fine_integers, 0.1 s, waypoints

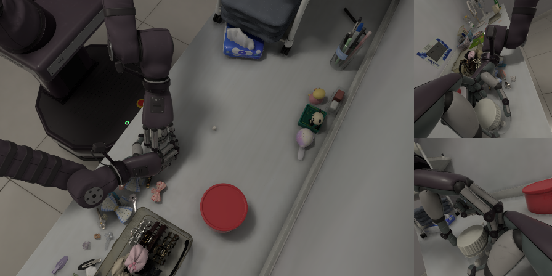R 560 -194 41, -25 84 -49, 93 34 11, 54, tips 15 6 140, 21 76 141, 4 75 141, -12 72 136, -27 71 121. L 557 -194 81, -1 0 -100, -48 88 0, 72, tips 15 2 140, 24 -85 141, 7 -86 140, -9 -32 70, -23 -32 63. Camera 847 -444 913, -17 33 -93, 86 51 2
56048,-19429,4059,-11998,-18366,-8317,5447,1548,630,14011,2075,7610,14061,379,7544,14071,-1206,7158,13595,-2719,7094,12078,55681,-19401,8065,7793,-30345,-21,7248,1532,202,13976,2373,-8525,14104,656,-8568,14026,-879,-3223,6962,-2256,-3187,6254

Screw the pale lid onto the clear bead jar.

56045,-19427,4039,-12068,-18349,-8328,3953,1403,2256,13803,2019,6526,13867,415,6891,13957,-1235,7003,13581,-2721,7077,12076,55780,-19359,8167,17905,-25827,-56,7344,1545,214,13979,2375,-8558,14103,646,-8574,14027,-861,-3234,6911,-2257,-3177,6213
